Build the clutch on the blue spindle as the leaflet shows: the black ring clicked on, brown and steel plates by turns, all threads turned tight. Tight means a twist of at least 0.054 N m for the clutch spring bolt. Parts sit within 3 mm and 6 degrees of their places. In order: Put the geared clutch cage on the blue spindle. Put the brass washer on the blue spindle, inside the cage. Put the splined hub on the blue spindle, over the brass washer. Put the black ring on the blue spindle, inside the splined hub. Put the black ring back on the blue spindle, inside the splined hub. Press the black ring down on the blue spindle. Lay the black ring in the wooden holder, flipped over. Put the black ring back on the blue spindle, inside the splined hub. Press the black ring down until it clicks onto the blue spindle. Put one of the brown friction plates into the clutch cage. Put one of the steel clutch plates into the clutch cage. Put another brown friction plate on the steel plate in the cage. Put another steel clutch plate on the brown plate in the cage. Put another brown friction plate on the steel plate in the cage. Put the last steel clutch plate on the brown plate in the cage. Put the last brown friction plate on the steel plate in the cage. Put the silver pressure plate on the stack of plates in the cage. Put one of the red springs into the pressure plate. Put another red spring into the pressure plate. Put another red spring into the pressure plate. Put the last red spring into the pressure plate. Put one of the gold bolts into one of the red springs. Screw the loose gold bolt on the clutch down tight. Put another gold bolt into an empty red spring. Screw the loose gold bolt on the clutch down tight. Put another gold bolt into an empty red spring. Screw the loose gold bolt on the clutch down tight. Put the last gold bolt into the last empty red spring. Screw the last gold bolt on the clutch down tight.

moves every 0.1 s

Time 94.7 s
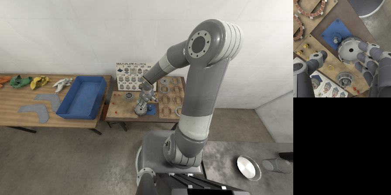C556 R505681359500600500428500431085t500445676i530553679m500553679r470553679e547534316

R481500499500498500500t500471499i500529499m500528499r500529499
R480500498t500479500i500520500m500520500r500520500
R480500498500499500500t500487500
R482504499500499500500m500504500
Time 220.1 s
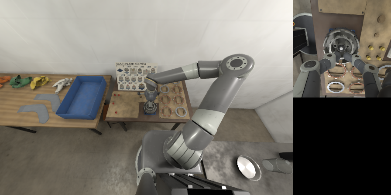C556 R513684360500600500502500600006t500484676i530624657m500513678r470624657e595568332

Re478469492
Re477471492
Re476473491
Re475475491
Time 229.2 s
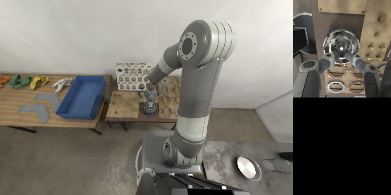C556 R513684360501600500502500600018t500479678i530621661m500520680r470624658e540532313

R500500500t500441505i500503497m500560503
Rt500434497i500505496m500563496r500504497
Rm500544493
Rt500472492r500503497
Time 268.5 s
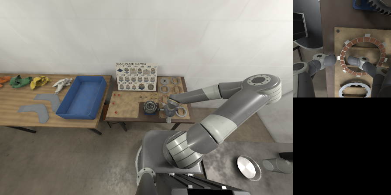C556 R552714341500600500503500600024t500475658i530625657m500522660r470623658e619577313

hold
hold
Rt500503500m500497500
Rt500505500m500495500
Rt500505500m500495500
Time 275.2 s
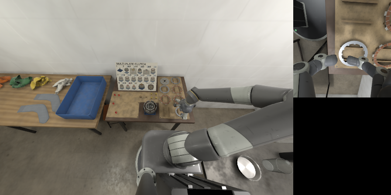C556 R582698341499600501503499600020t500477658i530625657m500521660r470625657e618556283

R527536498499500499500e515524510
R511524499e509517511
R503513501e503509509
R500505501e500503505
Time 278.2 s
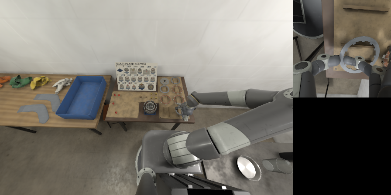C556 R586705341501600500500500600005t500484657i530615665m500513660r470614665e622562286

R476452507501484501500i500494504r500493504
R464454511501475501500m500494497e480475494
R452461514501466501500i500496502r500497502e484484505
R445472516501460501500e488494518
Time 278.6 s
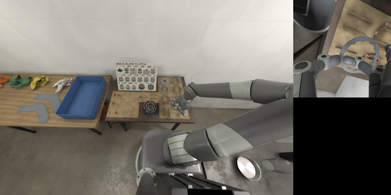C556 R571685346500600502464498593005t500484657i530608669m500512661r470607669e613550284

R442485517501457501500e492504531
R441494517501456502500e494511541
R441499517501457503500e492514545
R444500517501459503500e489515545
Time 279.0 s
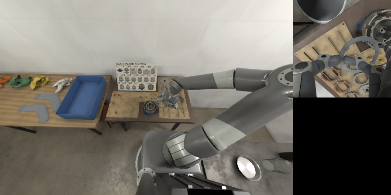C556 R545681353496600502414495551005t500484657i530607670m500512661r470607670e609553301

R449500515501464502500e487515541
R458500512501471502500
R470502508501479502500
R482505505500488502500
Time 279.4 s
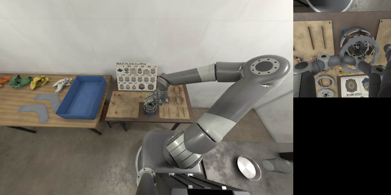C556 R527682358493600501400493507005t500484657i530607670m500512661r470607670e603559316

R493508502500495501500
R499509501t500501500m500494495r500499500
hold
hold
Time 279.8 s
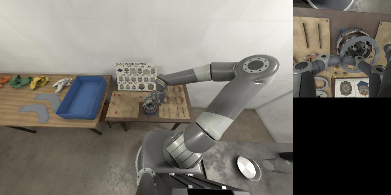C556 R525685359493600500400493503005t500484657i530607670m500512660r470606670e602561320

hold
R500505499500500505500
R501511499500501508500
R502516499500501506500
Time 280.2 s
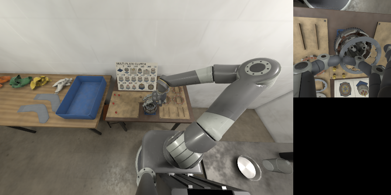C556 R525687359487599500401487503005t500484657i530607670m500512660r470606670e606564318

R501518499e506514506
R499517500e502512508
R500513500e499508507
R500509500e499505505
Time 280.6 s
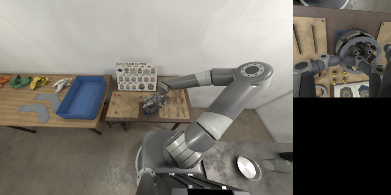C556 R525694359485599500401485503005t500484657i530607670m500512660r470606670e607569321

R500506500
R500504500
R500502500
hold
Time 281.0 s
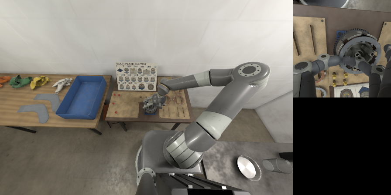C556 R525696359485599500401485503005t500484657i530607670m500512660r470606670e607570323

hold
Rt500501500m500497498
Rt500501500m500499500
Rt500498500m500502500
Rt500497500m500503500
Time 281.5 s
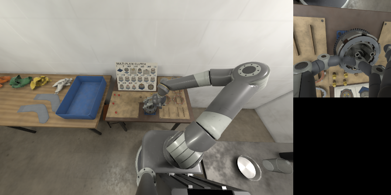C556 R525696359485599500401485503006t500484657i530607670m500513661r470606670e607570323

Rt500495500m500504499
Rt500490501i500505497m500509499r500505497
Rt500490502i500511493m500508500r500511493
Rt500491501i500513491r500514490
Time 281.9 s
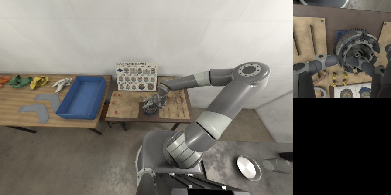C556 R525696359485599500401485503021t500476657i530611667m500521660r470611667e607570323

Rt500497500i500511491m500502500r500512491
Rt500501500i500508494r500508494
R500496500i500505496r500505496
R500490500
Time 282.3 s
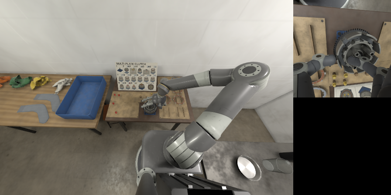C556 R525696359484599500401484503026t500474658i530624658m500523660r470624658e607570322

R501482500500501500500i500501499
R501476500500502500500t500501500r500503497
R505479502500509499500
R510489505500520498500e500490490
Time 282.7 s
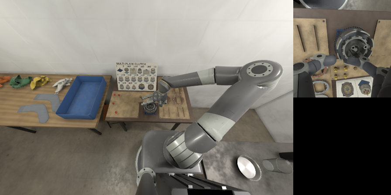C556 R526687360485599502402485510025t500475658i530624657m500523660r470622660e607564317

R517497509499531497500e500492493
R525500514498541496500e497490494
R531501517497547496500e496491495
R535504520497549496500e498495498
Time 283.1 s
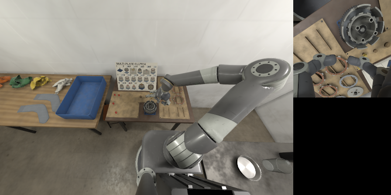C556 R537686365493600505423491564025t500475658i530625657m500523660r470622659e606560314

R536513520496549497500e500503504
R532524518496547498500e501512512
R525533514497541498500e502520517
R517538510497531498500
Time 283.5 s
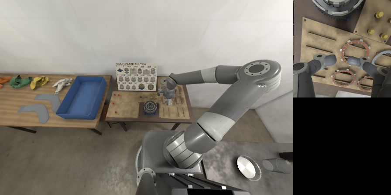C556 R551696373499600502484498599024t500475658i530625657m500523660r470622659e607565318

R510534506498520499500
R504523503500509500500
R501511500501502500500
R500504499
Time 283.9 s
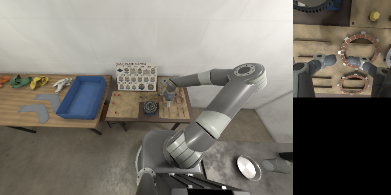C556 R554707374500600500503500600024t500475658i530625657m500523660r470622659e607572324

hold
hold
hold
R499505500
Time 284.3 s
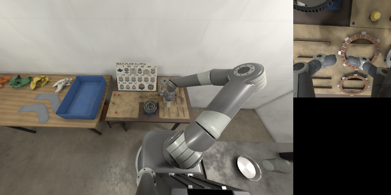C556 R554707374500600500503500600024t500475658i530625657m500523660r470622659e607572324

R499512501
R499514501
R500513500e501510506
R500509499e502508503
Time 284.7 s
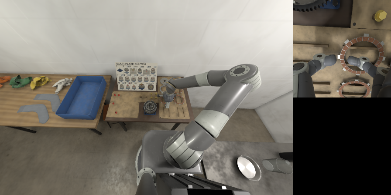C556 R553713375500600500503500600024t500475658i530625657m500523660r470622659e607576327

R500505500
hold
hold
hold
Rt500505500m500495500r500503497
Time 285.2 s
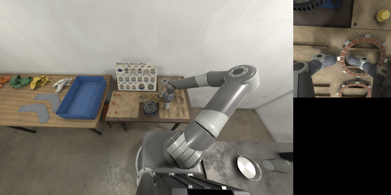C556 R553714375500600500503500600024t500475658i530625657m500523660r470622659e607577327

hold
Rm500495500
Rt500504500m500495500r500503497
Rm500495500
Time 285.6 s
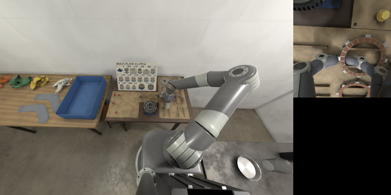C556 R553714375500600500503500600014t500480658i530625657m500517660r470621660e607577327

Rt500503500m500495500
Rt500501500m500495500
Rt500500499i500499501m500498499r500503497
Rt500501498i500493506m500497498r500499500
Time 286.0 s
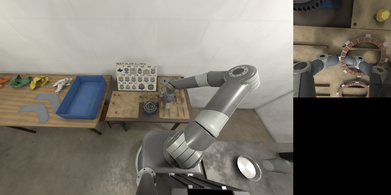C556 R553714375500600500503500600010t500481658i530624657m500514660r470620661e607577327

Rt500502498r500497502
R500497500t500503499i500492506m500496499r500497502
R500490500i500492506m500497499r500499501
R499477499500498500500i500492506
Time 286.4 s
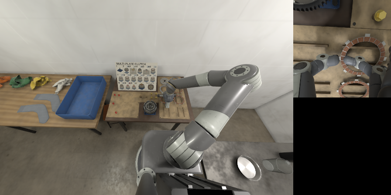C556 R553711375500600500502500600008t500482657i530614665m500513660r470612667e607576326

R497464498500495500500i500492505m500496498r500502498e499476484
R493455495501487500500i500494504e498471480
R487452492502475500500e496469478
R480456488502465500500i500497502r500496503e495473479
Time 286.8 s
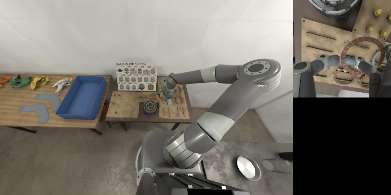C556 R549691372500600503474497596008t500482658i530608669m500513660r470613666e606563318

R473464485502457501500r500494504e496481483
R469475482502452502500e498489490
R466488480502451502500r500498501e499498499
R467497482501452503500r500498501e501506505
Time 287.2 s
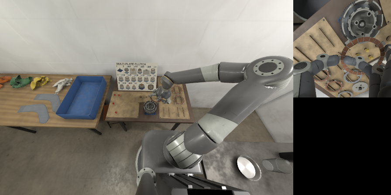C556 R535682364495600504417493555008t500482658i530608670m500513660r470608669e605557313

R472500485500455503500e502509508
R479501488500462503500e502509508
R486502492501473502500m500496497r500497501e502509507
R491505495500484501500e502508507
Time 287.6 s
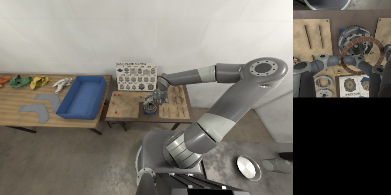C556 R526683359490600501401490507008t500482658i530608670m500513660r470607670e605561316

R496509498500493501500e500507507
R499509500
hold
hold
R500500500
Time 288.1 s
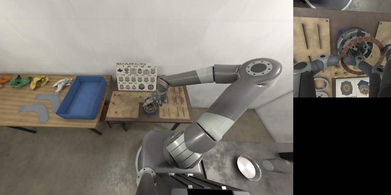C556 R526686359490599501401490504008t500482658i530608670m500513660r470607669e605563318

hold
R500503499
R500507499501501500500
R500512499
